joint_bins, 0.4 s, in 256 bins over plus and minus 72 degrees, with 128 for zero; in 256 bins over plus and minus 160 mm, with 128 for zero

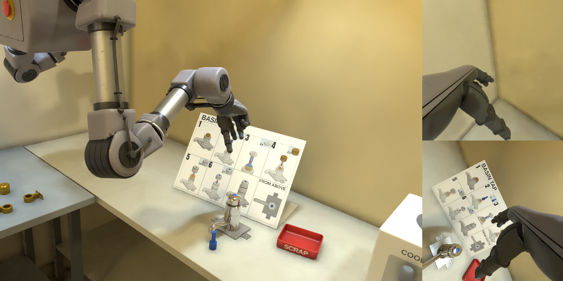R joints -18 20 135 11 -75 -18, 384 -334 289, 15 -31 -94, 90 44 0, 96, tips 15 -11 123, 26 104 125, 5 105 125, -11 40 67, -27 38 60. L joints 10 33 118 6 -84 76, 536 447 427, 46 -18 -87, -52 -85 -10, 96, tips 15 12 123, 26 -105 124, 5 -106 125, -16 -106 122, -40 -102 103. Torso joints 617. Base. Camera -436 -921 671, 72 59 -36, 66 -75 8

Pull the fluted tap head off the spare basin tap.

124 131 111 139 150 115 184 128 139 128 127 117 128 128 117 128 128 128 128 128 128 128 128 128 128 128 128 128 255 128 128 128 128 128 128 128 128 128 128 128 128 128 128 128 128 128 128 128
